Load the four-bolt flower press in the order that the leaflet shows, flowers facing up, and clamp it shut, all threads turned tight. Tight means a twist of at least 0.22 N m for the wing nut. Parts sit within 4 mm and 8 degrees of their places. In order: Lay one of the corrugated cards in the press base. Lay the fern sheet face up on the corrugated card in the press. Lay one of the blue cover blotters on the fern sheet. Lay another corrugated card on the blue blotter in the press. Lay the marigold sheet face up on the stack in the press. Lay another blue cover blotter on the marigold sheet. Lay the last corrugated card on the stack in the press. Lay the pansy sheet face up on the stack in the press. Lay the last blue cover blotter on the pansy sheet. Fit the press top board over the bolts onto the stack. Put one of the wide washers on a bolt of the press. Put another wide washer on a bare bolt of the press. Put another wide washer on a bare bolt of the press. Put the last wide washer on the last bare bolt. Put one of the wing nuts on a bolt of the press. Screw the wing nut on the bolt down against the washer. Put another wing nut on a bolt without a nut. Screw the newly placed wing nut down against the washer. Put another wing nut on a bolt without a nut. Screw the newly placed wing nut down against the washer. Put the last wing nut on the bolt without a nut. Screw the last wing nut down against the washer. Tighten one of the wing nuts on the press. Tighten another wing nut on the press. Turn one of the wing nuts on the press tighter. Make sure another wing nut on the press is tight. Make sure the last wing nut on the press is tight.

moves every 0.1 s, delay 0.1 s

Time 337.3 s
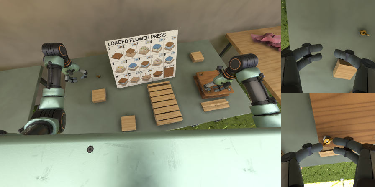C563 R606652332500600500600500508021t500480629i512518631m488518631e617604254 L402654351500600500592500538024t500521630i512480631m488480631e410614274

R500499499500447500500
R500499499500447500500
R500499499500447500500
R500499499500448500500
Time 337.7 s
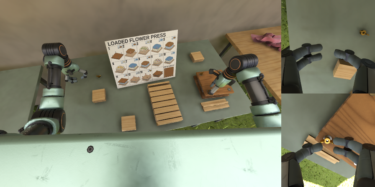C563 R606652332500600500555500583021t500480629i512518631m488518631e617604253 L402654351500600500592500538024t500521630i512480631m488480631e410614274

R499499499500447500500
R499499499500447500500
R500499499500447500500
R500499499500447500500
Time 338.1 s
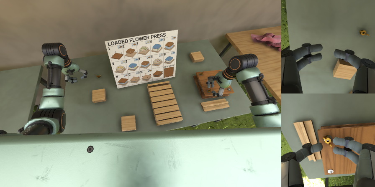C563 R606652332500600500480500598021t500480629i512518631m488518631e616605254 L402654351500600500592500538024t500521630i512480631m488480631e410614274

R500499499500446500500
R500500499500450500500
R500507498500466500500
R500514498500484500500
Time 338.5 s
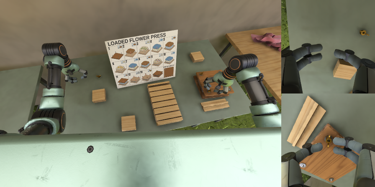C563 R606652332500600500417500556021t500480629i512518631m488518631e616605254 L402654351500600500592500538024t500521630i512480631m488480631e410614274

R499510499500494500500
R499503499
R500499499
hold
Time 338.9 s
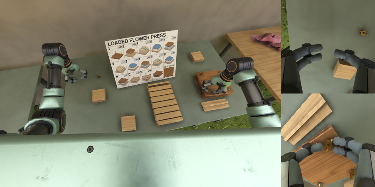C563 R606656332500600500409500542021t500480629i512518631m488518631e614607253 L402654351500600500592500538024t500521630i512480631m488480631e410614274

hold
hold
hold
R499498500
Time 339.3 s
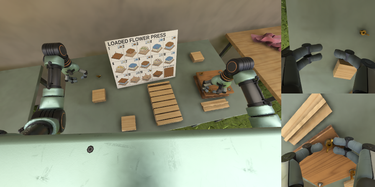C563 R606656332500600500410500543021t500480629i512518631m488518631e615607253 L402654351500600500592500538024t500521630i512480631m488480631e410614274

hold
hold
hold
R500499498501501500500t500506500i500495500m500495500
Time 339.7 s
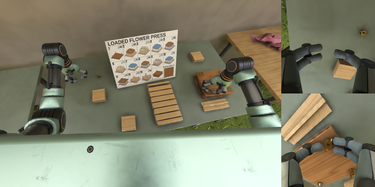C563 R606656332500600500410500543021t500480629i512518631m488518631e614607253 L402654351500600500592500538024t500521630i512480631m488480631e411614274

hold
R500499499500502500500t500506500i500495500m500495500
Ri500499500m500495500
R500499499500501500500t500503500m500495500
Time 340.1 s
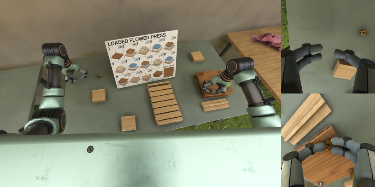C563 R606656332500600501410500544013t500485629i512515631m488514631e615606253 L402654351500600500592500538024t500521630i512480631m488480631e410614274

R500499499500501500500t500503500m500495500
R500499499500502500500t500503500m500495500
R500499499500506500500t500499500m500495500
R499499499500524500500t500500499i500497499m500499499
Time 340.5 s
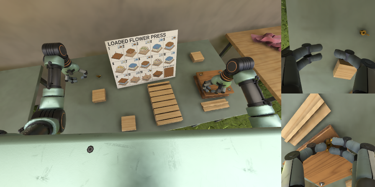C563 R606656332500600500411500546007t500488630i512515631m488509631e615606253 L402654351500600500592500538024t500521630i512480631m488480631e411614274

R499499499500545500500t500502498i500496498m500499498
R500499499500555500500t500504498i500496498m500498498
R500499499500558500500i500497498
R499499499501558500500t500505497i500497499m500496498
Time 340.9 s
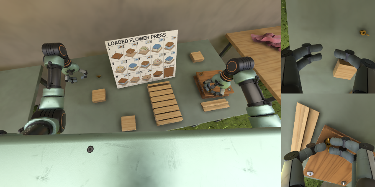C563 R606656332500600500440500580006t500487629i512512630m488508630e615606253 L402654351500600500592500538024t500521630i512480631m488480631e411614274

R499499500501558500500t500506497
R500499500500557500500i500496499m500495498
R500499500500556500500t500507496i500496498
R500500500500558500500m500495497
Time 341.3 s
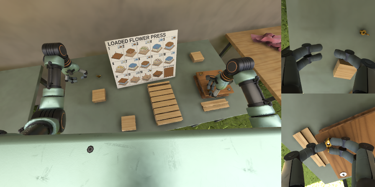C563 R606656332500600500522500598005t500487630i512512630m488508630e615606253 L402654351500600500592500538024t500521630i512480631m488480631e411614274

R500500500500557500500t500508495i500495497m500495497
R501500500500558499500
R501500501500558499500
R501500501500558500500t500510494i500494496m500494496
